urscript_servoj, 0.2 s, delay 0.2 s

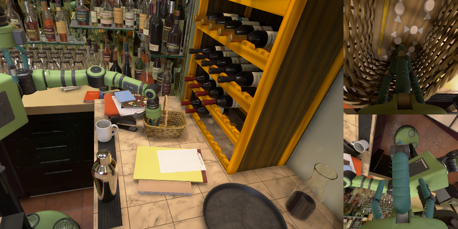R joints 161 9 -106 75 -21 107 -113, 287 0 434, 0 0 -100, 0 -100 0, 102. L joints 94 41 -106 41 -80 77 -113, 618 435 27, 11 4 -99, 92 -39 9, 22. Torso joints 883. Camera 890 -452 747, -17 82 -55, 95 28 11
servoj([2.8164, 0.1570, -1.8500, 1.3062, -0.3723, 1.8704, -1.9787]) # right
rq_move(0) # right
servoj([1.6393, 0.7181, -1.8475, 0.7157, -1.4022, 1.3439, -1.9784]) # left
rq_move(200) # left
set_torso([0.883])

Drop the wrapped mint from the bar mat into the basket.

servoj([1.6395, 0.7184, -1.8476, 0.7166, -1.4024, 1.3440, -1.9777]) # left
rq_move(163) # left
